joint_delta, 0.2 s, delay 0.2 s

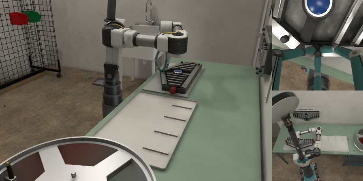R joints 96 25 -86 119 -89 92 29, 357 25 58, -1 3 -100, -42 -91 -2, 13, tips 0 -12 199, 11 7 199, -11 7 199. Torso joints 265. Base. Camera 349 -1563 611, -10 91 -41, 99 11 0

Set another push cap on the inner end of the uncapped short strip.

R499500499500499500500508t500495500i504503500m496503500 B500500500
